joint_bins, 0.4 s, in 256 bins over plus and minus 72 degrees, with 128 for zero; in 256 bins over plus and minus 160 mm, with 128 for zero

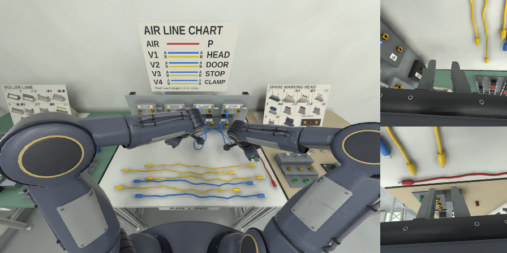R joints 16 24 29 110 -67 82 134, 417 -330 90, -1 -60 -80, 100 -1 0, 25. L joints -40 28 2 97 -53 80 127, 455 90 179, 36 47 -81, -89 43 -15, 25. Torso joints 456. Base. Camera 56 -2 626, 74 -1 -67, -1 -100 0

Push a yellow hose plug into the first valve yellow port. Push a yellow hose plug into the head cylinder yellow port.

130 132 129 130 124 127 133 58 136 124 119 130 135 138 132 58 128 128 128 128
